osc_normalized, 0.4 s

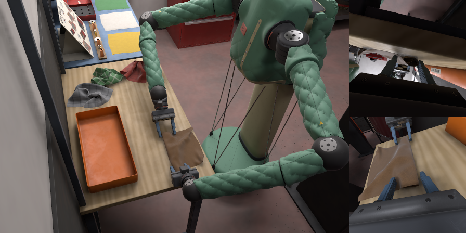R 642 245 869, 2 87 -50, 100 -3 0, 63. L 650 452 868, -3 -87 -50, 100 -4 0, 54. Base. Camera 967 1176 2011, -25 -65 -72, -95 31 5

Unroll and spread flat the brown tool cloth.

[0.000, -0.001, -0.007, -0.002, 0.005, 0.001, 0.45, 0.003, -0.004, -0.008, -0.004, 0.003, 0.013, 0.52, 0.000, 0.000, 0.000]
